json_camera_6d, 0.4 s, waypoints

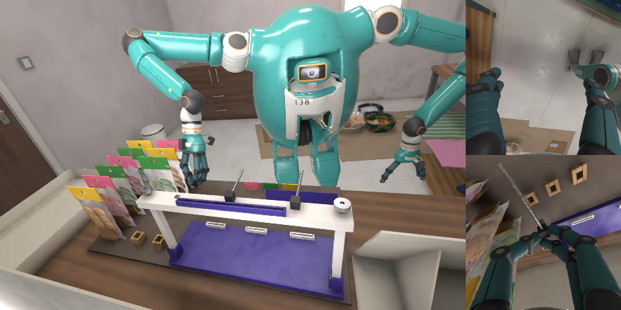R -122 78 721, -2 98 21, 75 15 -64, 2, tips 0 -12 144, 12 14 147, -12 0 144. L 706 95 980, 17 84 52, -98 14 11, 126, tips 0 75 145, 12 -74 147, -12 -74 147. Base. Camera 1298, -18 -84 -52
{"right": {"position": [-0.122, 0.078, 0.721], "rotation": [0.657, -0.145, 0.740, 0.754, 0.149, -0.640], "gripper": 0.002, "thumb": [0.000, -0.012, 0.144], "index": [0.012, 0.014, 0.147], "middle": [-0.012, 0.000, 0.144]}, "left": {"position": [0.706, 0.095, 0.980], "rotation": [-0.019, 0.528, -0.849, -0.985, 0.137, 0.108], "gripper": 0.126, "thumb": [0.000, 0.075, 0.145], "index": [0.012, -0.074, 0.147], "middle": [-0.012, -0.074, 0.147]}, "base": [0.000, 0.000, 0.000]}

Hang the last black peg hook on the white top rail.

{"right": {"position": [-0.128, 0.035, 0.565], "rotation": [0.691, -0.145, 0.708, 0.719, 0.035, -0.694], "gripper": 0.000, "thumb": [0.000, -0.003, 0.140], "index": [0.012, 0.000, 0.141], "middle": [-0.012, -0.001, 0.143]}, "left": {"position": [0.706, 0.095, 0.980], "rotation": [-0.019, 0.528, -0.849, -0.985, 0.137, 0.107], "gripper": 0.126, "thumb": [0.000, 0.075, 0.145], "index": [0.012, -0.074, 0.147], "middle": [-0.012, -0.074, 0.147]}, "base": [0.000, 0.000, 0.000]}
